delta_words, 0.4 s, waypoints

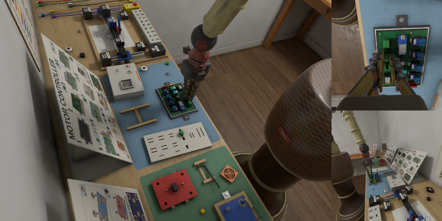R 160 710 595, -1 100 0, -92 -1 -40, 11. Base. Camera 755, 8 81 58, 99 -10 0

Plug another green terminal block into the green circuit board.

R right 6 down 18 near 2 cw 1 close 4
